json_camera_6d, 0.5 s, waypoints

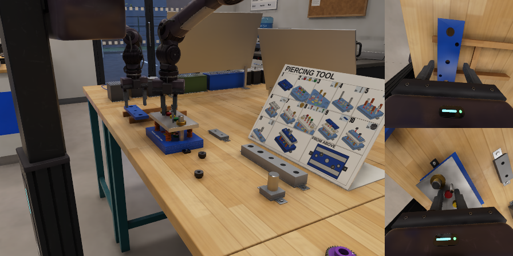R -85 -58 1094, -1 94 33, 100 4 -7, 29. L -253 -109 1337, 1 95 33, 90 -15 41, 72. Base. Camera 403, -1 -94 -33
{"right": {"position": [-0.085, -0.058, 1.094], "rotation": [0.075, -0.332, 0.940, 0.997, 0.037, -0.067], "gripper": 0.029}, "left": {"position": [-0.253, -0.109, 1.337], "rotation": [-0.439, -0.290, 0.850, 0.898, -0.148, 0.413], "gripper": 0.072}, "base": [0.000, 0.000, 0.000]}

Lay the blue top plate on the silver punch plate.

{"right": {"position": [-0.085, -0.059, 1.094], "rotation": [0.075, -0.332, 0.940, 0.997, 0.036, -0.066], "gripper": 0.029}, "left": {"position": [-0.256, -0.087, 1.341], "rotation": [-0.439, -0.296, 0.848, 0.898, -0.151, 0.413], "gripper": 0.072}, "base": [0.000, 0.000, 0.000]}
